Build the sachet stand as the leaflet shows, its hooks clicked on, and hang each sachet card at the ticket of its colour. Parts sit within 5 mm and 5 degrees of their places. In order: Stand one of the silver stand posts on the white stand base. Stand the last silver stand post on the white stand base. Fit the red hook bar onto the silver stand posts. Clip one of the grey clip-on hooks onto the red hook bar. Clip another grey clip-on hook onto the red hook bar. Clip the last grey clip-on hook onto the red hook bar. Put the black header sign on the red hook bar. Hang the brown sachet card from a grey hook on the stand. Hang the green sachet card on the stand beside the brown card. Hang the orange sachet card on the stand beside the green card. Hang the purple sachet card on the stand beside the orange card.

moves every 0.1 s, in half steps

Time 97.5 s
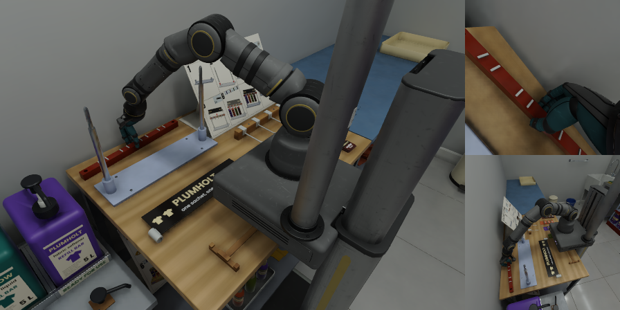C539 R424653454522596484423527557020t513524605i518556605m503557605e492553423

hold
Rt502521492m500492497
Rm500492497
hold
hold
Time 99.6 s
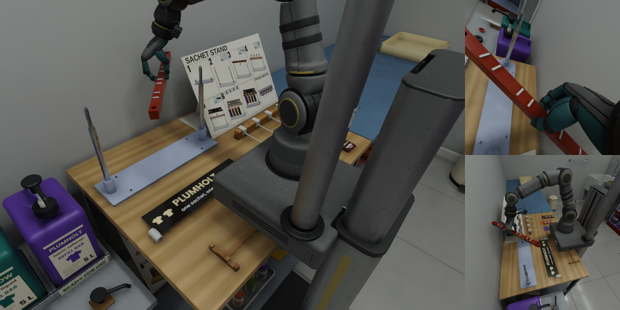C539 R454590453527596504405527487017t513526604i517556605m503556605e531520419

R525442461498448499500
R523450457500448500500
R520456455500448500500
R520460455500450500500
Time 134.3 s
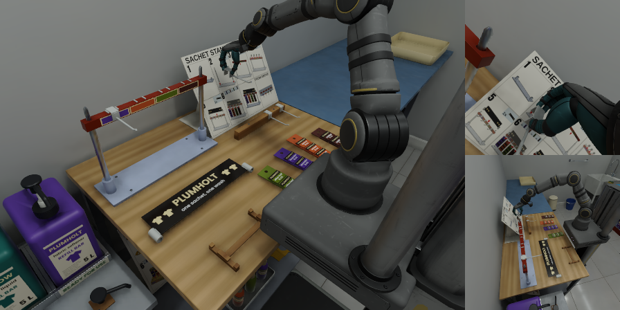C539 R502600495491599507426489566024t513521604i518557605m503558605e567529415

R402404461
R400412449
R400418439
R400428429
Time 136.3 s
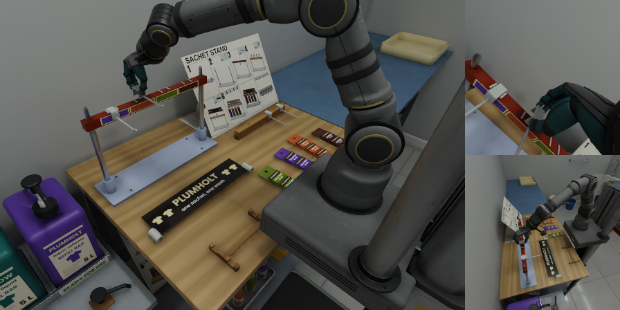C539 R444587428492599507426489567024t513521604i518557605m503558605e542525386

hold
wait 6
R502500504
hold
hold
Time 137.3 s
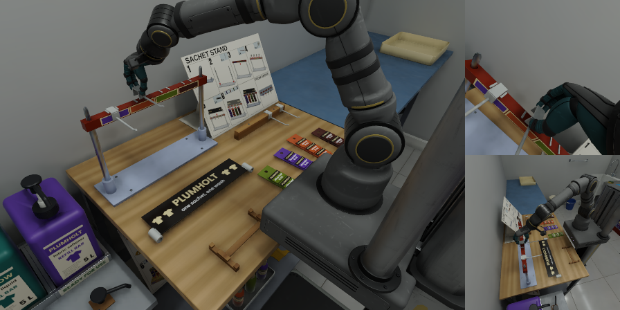C539 R444588428492599507426489567024t513521604i518557605m503558605e542525386

R502498501
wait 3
R500502500499500502500
R500506500495502504500
R500512500
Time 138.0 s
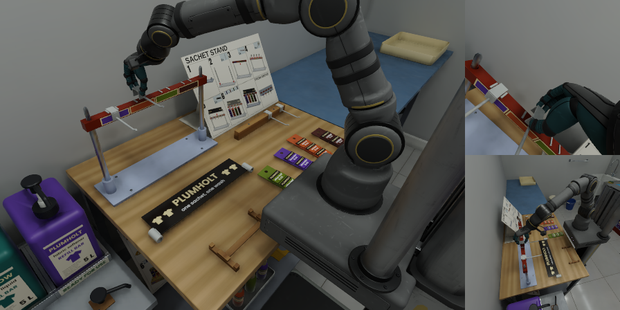C539 R444588428491599506426489567024t513521604i518557605m503558605e542525386

R500514500
R502518501
R502518501
R502514501
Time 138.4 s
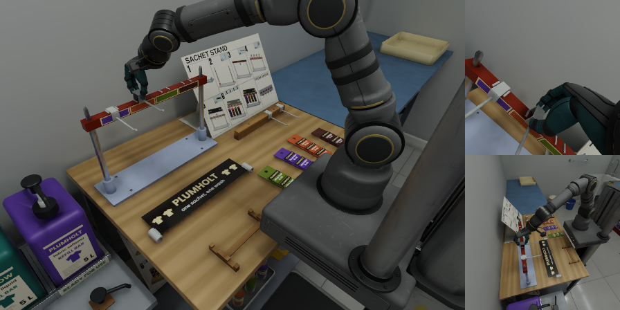C539 R444591427490599505427490567024t513521604i518557605m503558605e541526386

hold
hold
R500500503
hold
hold
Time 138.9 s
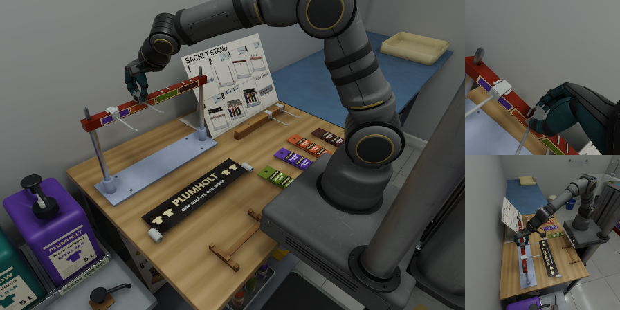C539 R444592427490599505427490567024t513521604i518557605m503558605e541526386

R502512501
R502524501
R502534501
R500536503
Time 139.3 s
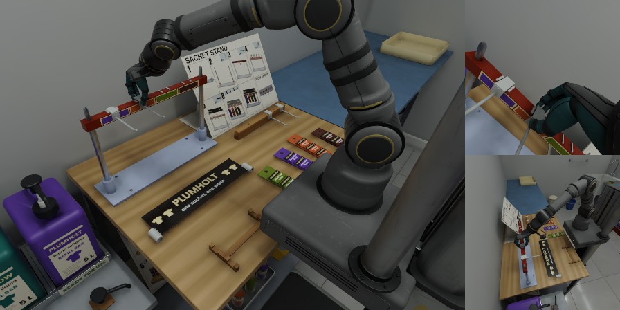C539 R444595427490599505427490567024t513521604i518557605m503558605e540526386

R502532501
R502528501
R502520501
R500512503
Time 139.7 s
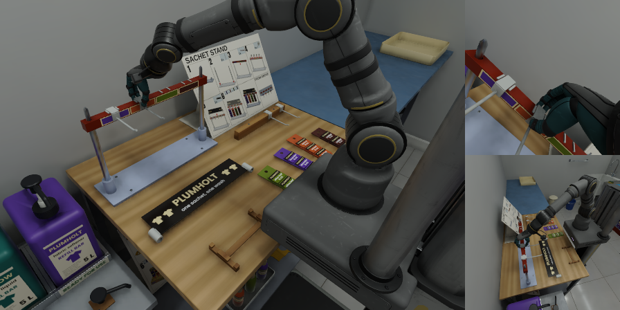C539 R444596427490599505427489567023t513522604i518557605m503558605e540527386

R500504503
R500498503
hold
R500498503
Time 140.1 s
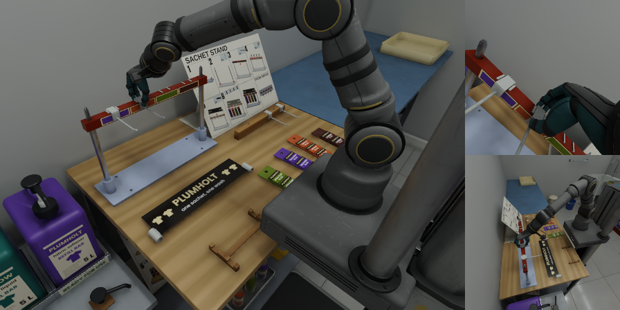C539 R444595427491599505427490567024t513521604i518557605m503558605e540527386

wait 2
R500496500t501518495i499489497m500493498
Rt500506499i500496499m500498499
R502494501t500499500i500501500m500501500
R502490501t500499500
R506472505t500499500i500502500m500502500
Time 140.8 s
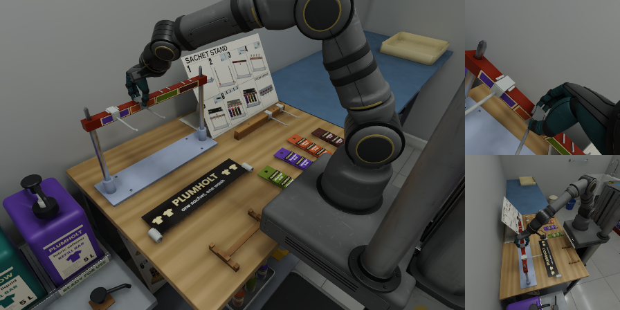C539 R444595427491599505427490567027t513519604i518559605m503559605e540526386

R512454511t500499500i500502500m500502500
R529442545t500495500i500506500m500505500
R545438580502500501500t500490500i500511500m500510500
R559442608t500489500i500510500m500510500
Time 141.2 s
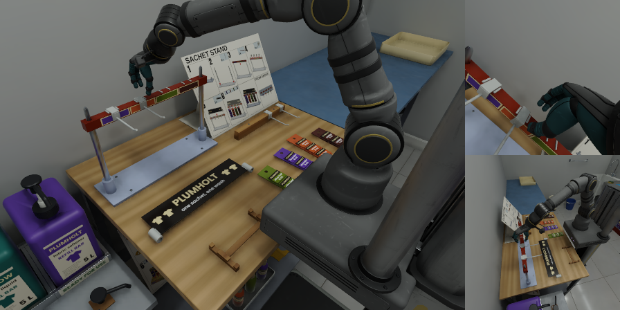C539 R447587433490599505427490567037t513515605i518565605m503564606e544524387

R564442617
R566448621i499503500
R570452623
R574464624501498498500m500501500
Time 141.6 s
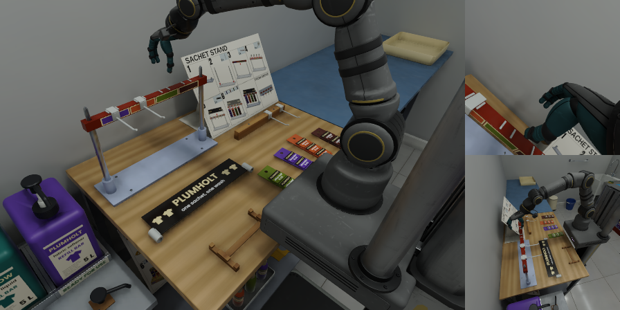C539 R458578451490599505427489567052t513507605i518571605m503571605e550523393

R580476623
R584494621
R589510618
R591530612502500501500
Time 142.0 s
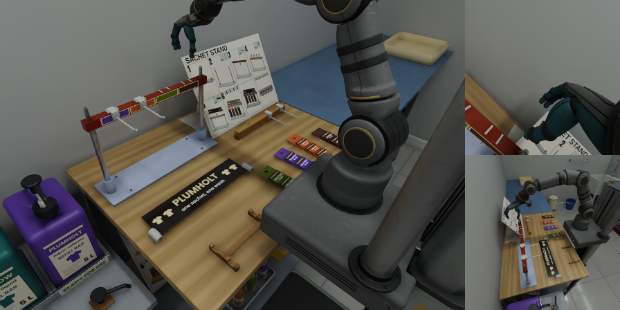C539 R469576468491599506426489567052t513507604i517571605m503572605e554524400

R592546607
R592560600
R593570593
R594576584501500498500
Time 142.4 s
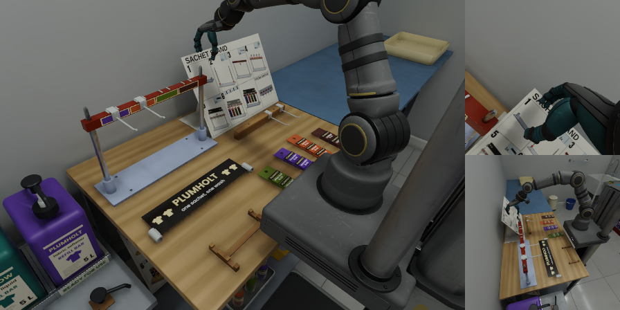C539 R485585487490599506426489567052t513507604i517571605m503572605e558527408

R597582577
R599586568
R602588560
R604590552
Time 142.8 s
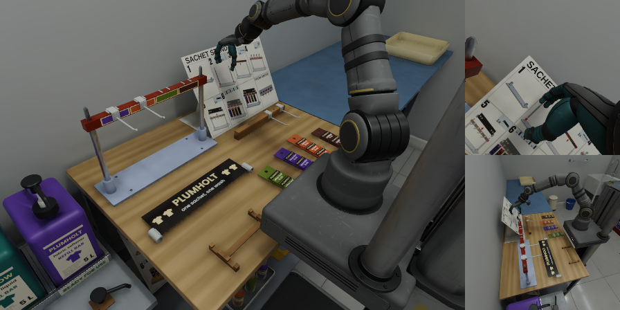C539 R501598499491599506426489566052t513507605i517571605m503572605e565531416

R606592543
R607594534503500500500
R609596528
R610596521
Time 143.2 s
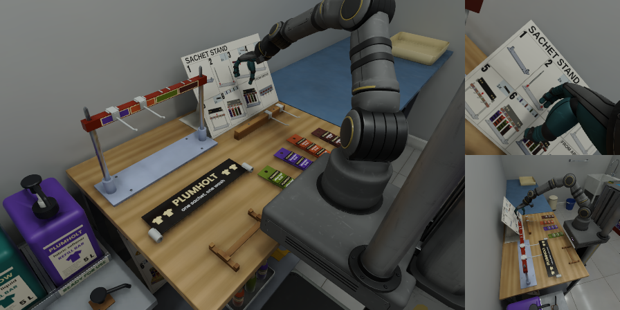C539 R518613505491599507426488566052t513507604i517571605m503572605e575536423

R611596516
R608596514
R603594513
R581586509
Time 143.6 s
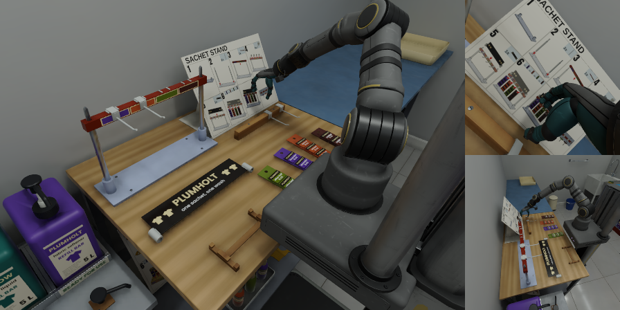C539 R533627507491599508426488566052t513507604i517571605m503572605e588544428

R556570505
R530546503
R513524502
hold
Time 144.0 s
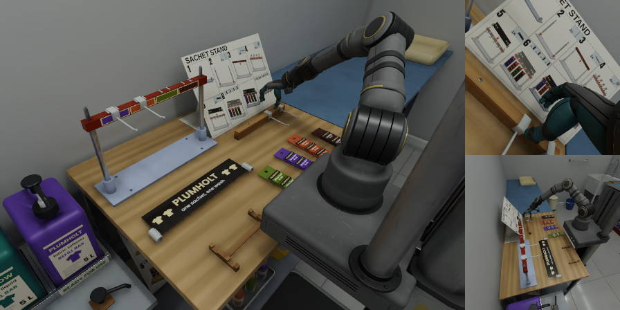C539 R543638508491599508426488566052t513507605i517571605m503572605e593550430

R500502500
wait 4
R498500499
hold
hold
hold
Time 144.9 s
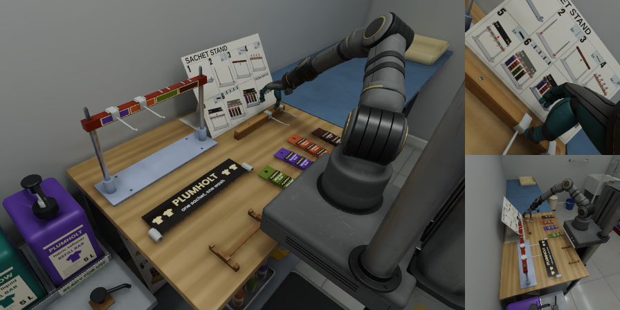C539 R543639508491599508426488566052t513507605i517571605m503572605e594551430

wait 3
R498520499t500505500i500495500m500495500
R498540499
R498556499t500505500i500495500m500495500
R499554502t500504500i500495500m500495500
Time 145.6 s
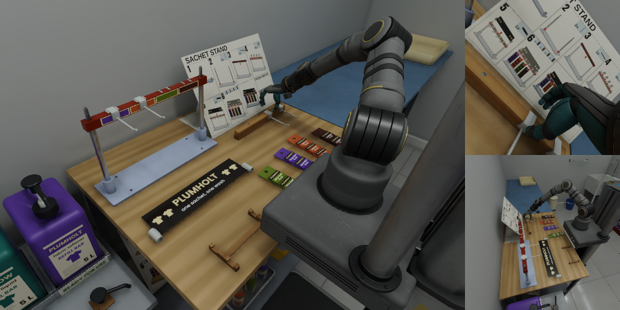C539 R543643508491599508426488566044t513511605i517567605m503567606e594554432

R500540500t500504500i500495500m500495500
Rt500504500i500495500m500494500
Rt500504500i500494500m500494500
Rt500504500i500495500m500494500
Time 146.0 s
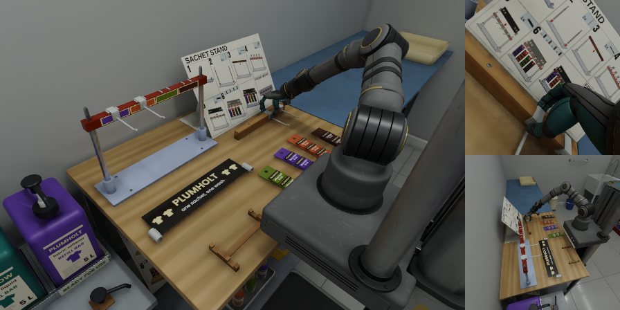C539 R543648508491599508426488566034t513515605i517562605m503561606e595558433

Rt500504500i500494500m500494500
Rt500504500i500494500m500499500
Rt500505500i500499500
Rt500504499i500496499m500497499
R500500500t501513497i500490497m500493498
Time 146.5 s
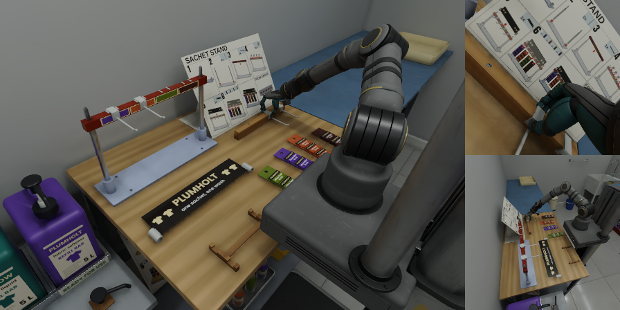C539 R543648508491599508426488566026t513519605i518558606m503558606e595558433

Rt502521493i500483494m500490496
Rt502523492i499482494m501489496
Rt502524492
hold
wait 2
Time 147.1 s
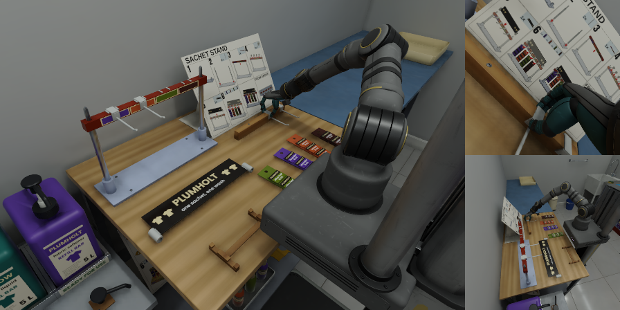C539 R543649508491599508426488566024t513520604i517556605m504556605e595558433

hold
R500474500
R496446499
R474416495
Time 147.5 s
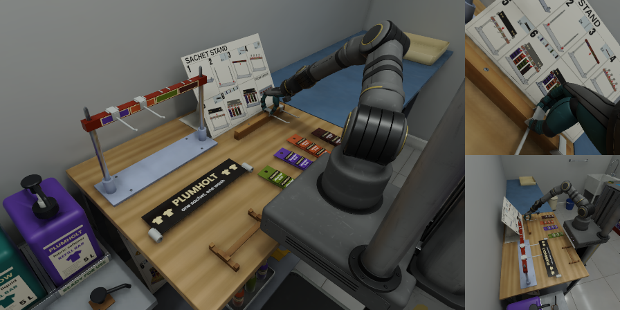C539 R543646508491599508426488566023t513520604i517556605m504556605e594555432

R446400492
R421394488
R408392485
R402392483
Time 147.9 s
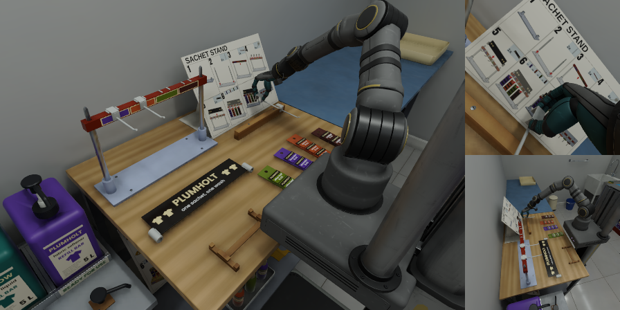C539 R533629507491599508426488566023t513520604i517556605m504556605e586544428

R399392484
R399394481
R399396478
R399398471
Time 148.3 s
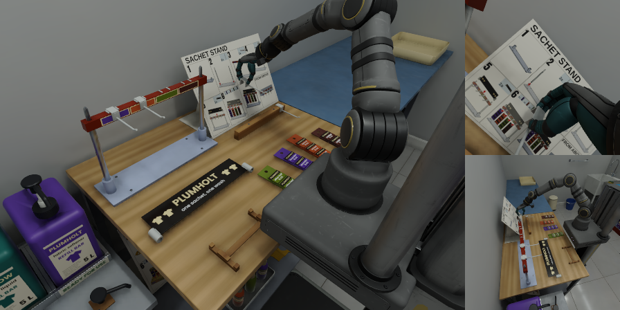C539 R515610503491599508426488566023t513520604i517556605m504556605e574535422

R397400467
R397402460
R400406454
R400408446
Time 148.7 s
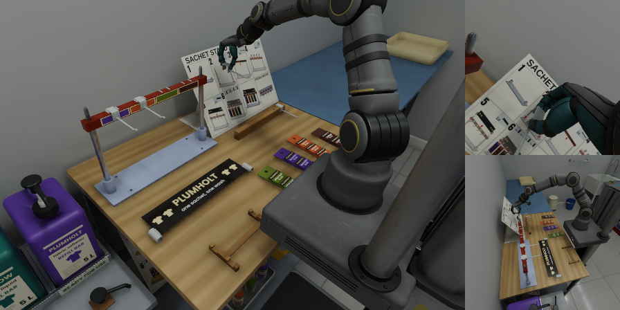C539 R498595497491599508426488566023t513520604i517556605m504556605e564530415

R401410442
R401416435498500499500
R402424428
R403436416
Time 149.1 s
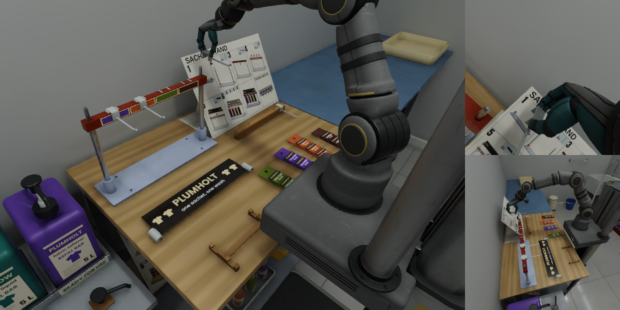C539 R484583488491599507426489566023t513520604i517556605m504556605e557527408

R407450404
R416470393
R423488383
R433508376
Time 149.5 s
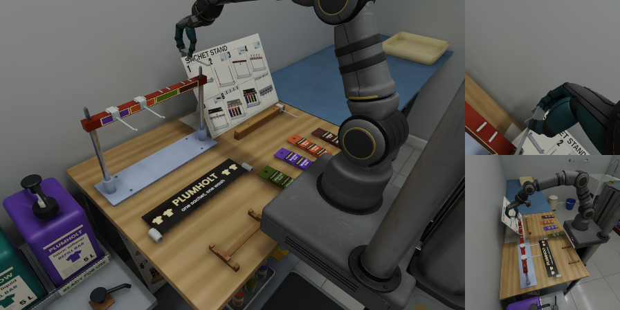C539 R468577469492599507426489566023t513520604i517556605m504556605e552525400

R440524374
R447534372
R450538377
R461540403498500499500
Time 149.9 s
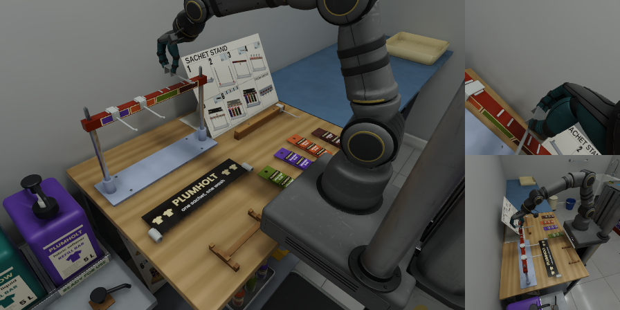C539 R461582451492599507426489566023t513520604i517556605m504556605e551522391

R474542432
R487532465
hold
R499508494
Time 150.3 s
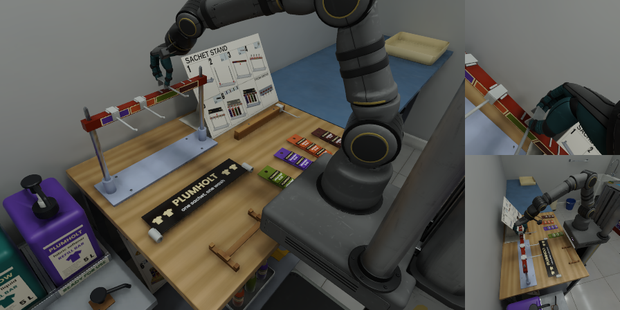C539 R457587442492599507426490566023t513520604i517556605m504556605e549522389

R500502500
hold
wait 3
R503498502
hold
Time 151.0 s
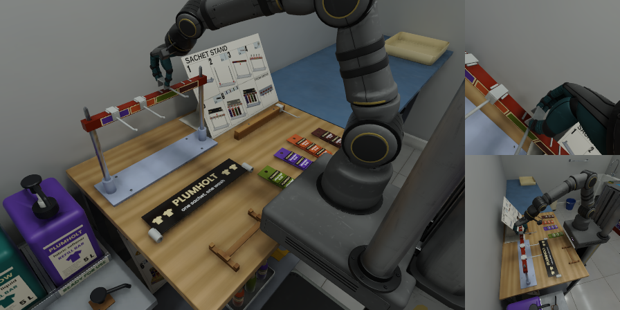C539 R457587442492599507426490566023t513520604i517556605m504556605e549522389

hold
R500500503
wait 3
Rm499491497
hold
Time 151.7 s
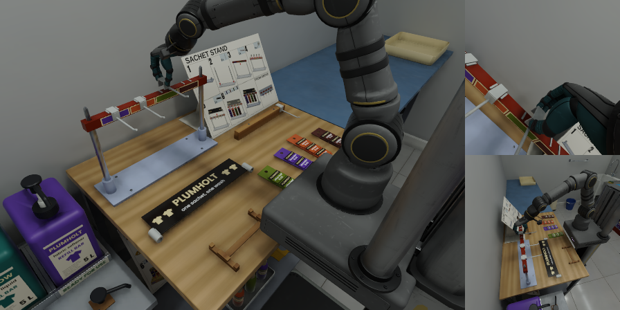C539 R457587442492599507426490566023t513520604i517556605m504556605e549522389

hold
R500504503499498502500
R500508503
R500512503496496502500
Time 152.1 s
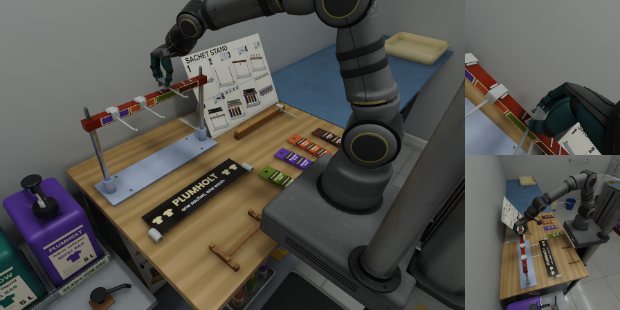C539 R457588442492599506426490566023t513520604i517556605m502556605e549522389

R500514503497498500500
R500518503
R500520503
R502516501
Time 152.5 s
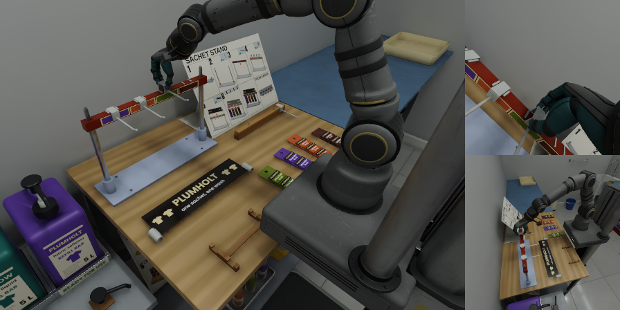C539 R457591443491600505425490565023t513520604i517556605m502556605e548523390

hold
hold
hold
hold
R499512502t501524492m501492498
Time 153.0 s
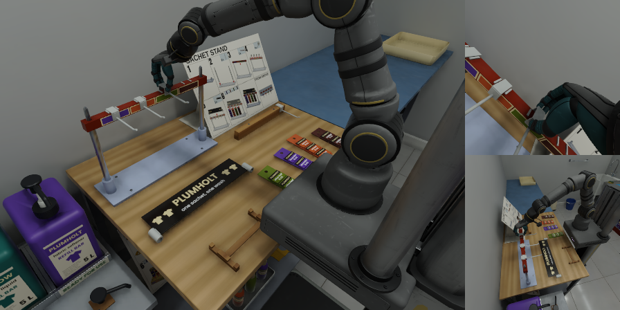C539 R457592443492600505425490566023t513520604i517556605m502556605e548523390

R499524502
R500534500
R500536500
R502530501
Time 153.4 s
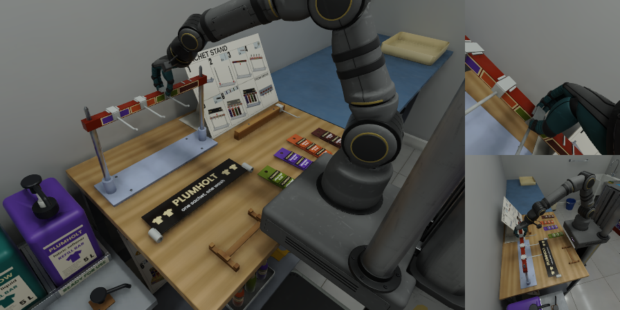C539 R457595443491599505425490565023t512520604i517556605m503556606e547524390

R503530502
R502522504
R500514503t503524492m501490496
R500506503
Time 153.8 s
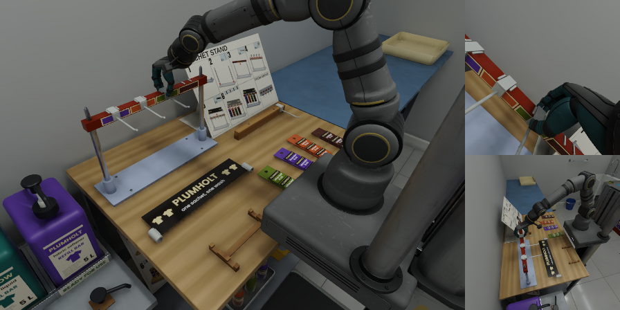C539 R457596442491599505425490565023t512520604i517556605m503556606e547524390

R500500503
R500498503
hold
hold
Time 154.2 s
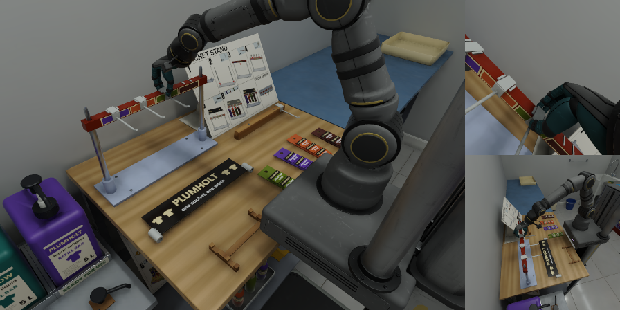C539 R457595443492600505425491566023t513520604i517556605m503556605e547524390

hold
R502498501t501518495i500487496m501493498
Rt500506499i500496499m500498499
R502496501t500499500i500501500m500501500
R502492501t500499500
R505474504t500499500i500502500m500502500
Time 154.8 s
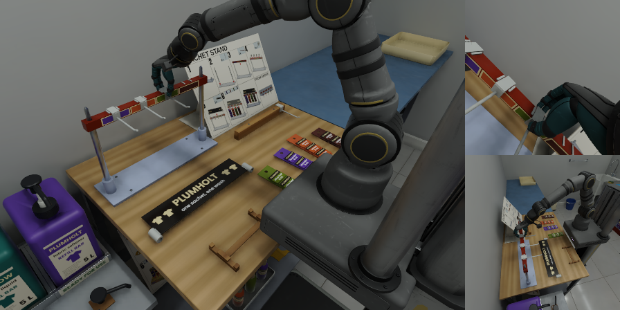C539 R457595443492600505425490566028t513517605i517557605m503557606e547524390

R510456510t500499500i500502500m500502500
R528444539t500496500i500506500m500506500
R544442571t500491500i500511500m500511500
R558442599502500501500t500490500i500512500m500512500
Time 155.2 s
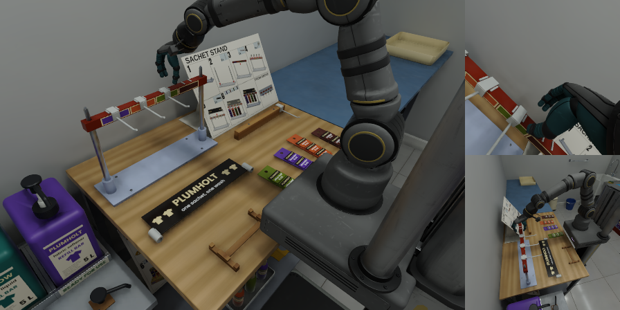C539 R462586449491600505425490566041t512512605i517565606m503566606e551522391

R564446611i501508500
R570452616
R573460616t500499500
R579476618i500501500
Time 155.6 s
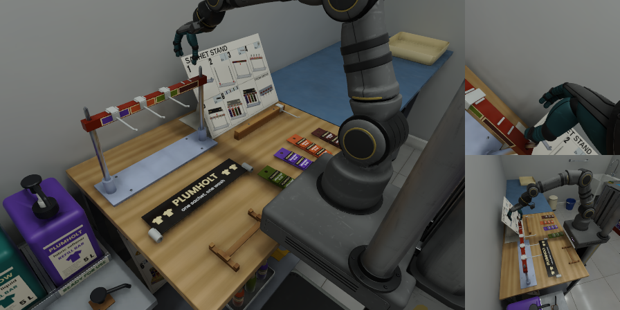C539 R472579467491599506425490565052t512507605i518571606m503571606e555522397

R583492616
R588512609
R591530605503502500500
R591548595
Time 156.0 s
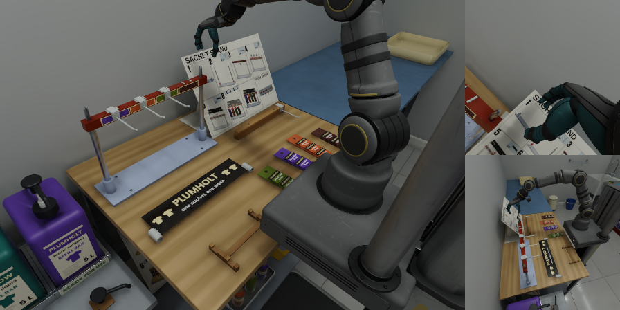C539 R486581485491599506425489566052t512507605i518572606m503572606e558525404

R593562589
R594572581
R595576577
R595576573e546532555
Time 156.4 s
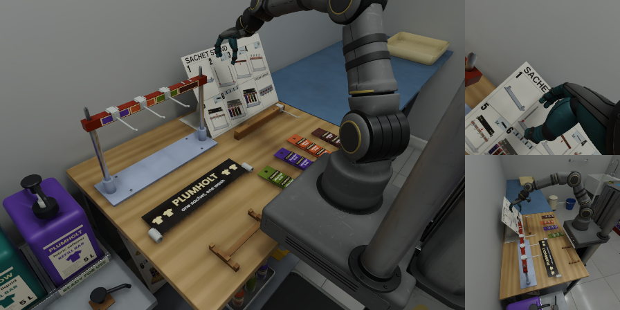C539 R501592498491599507425489566052t512507605i518572606m503572606e563528412

R596578568
R600578564
R601580559
R604580554
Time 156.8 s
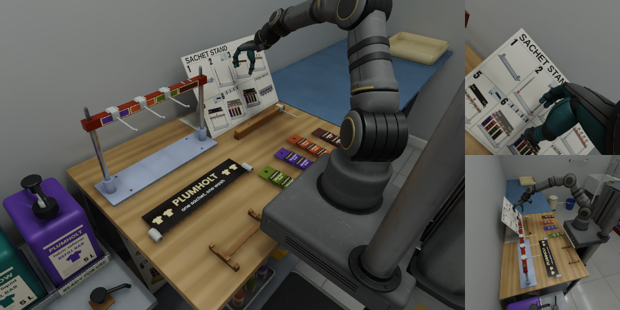C539 R517605508491599507425489566052t512507605i518572606m503572606e571534421

R605582550502502501500
R606584546
R607584541
R608582540
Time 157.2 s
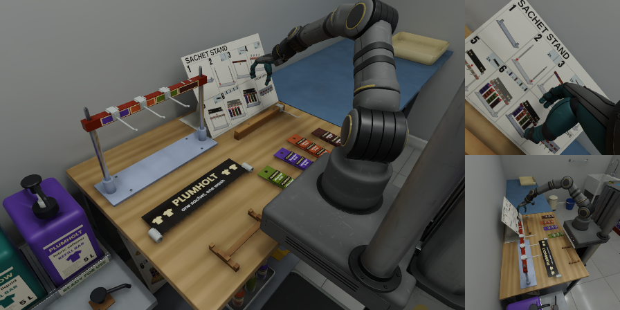C539 R534618516491599507426488566052t512507605i518572606m503572606e580542428

R608584540
R607582538
R601582536
R581574529
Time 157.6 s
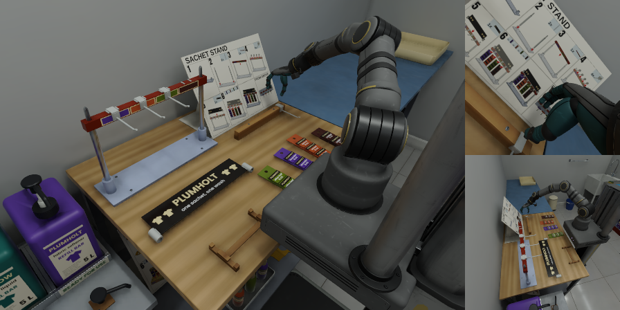C539 R551632522491599507426488566052t512507605i518572606m503572606e589553433

R554564518
R528542509
R512522504
R504508501503500500500
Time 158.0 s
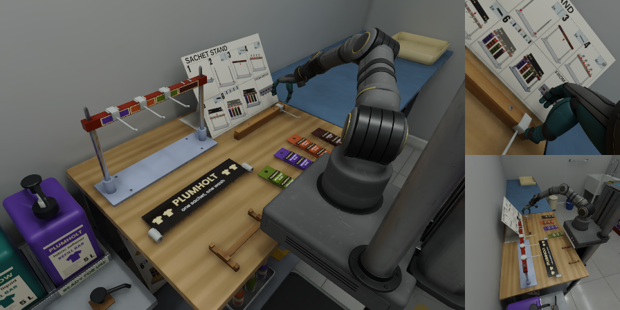C539 R556638523491599507426488566052t512507605i518572606m503572606e592560435

hold
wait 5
R498498499
hold
hold
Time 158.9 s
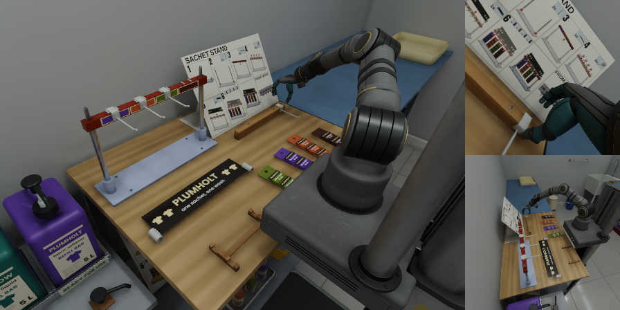C539 R556639523491599508426488566052t512507605i518572606m503572606e592560435

hold
hold
R497500500
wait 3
R498520499t500503500i500498500m500497500
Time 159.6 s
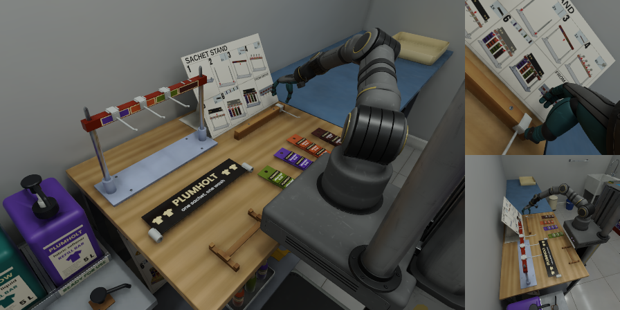C539 R556639523491599508426488566052t512507605i518572606m503572606e592560435

R498540499t500505500i500496500m500495500
R498556499i500496500m500495500
R498556499t500504500i500496500m500494500
R498540499t500504500i500495500m500494500
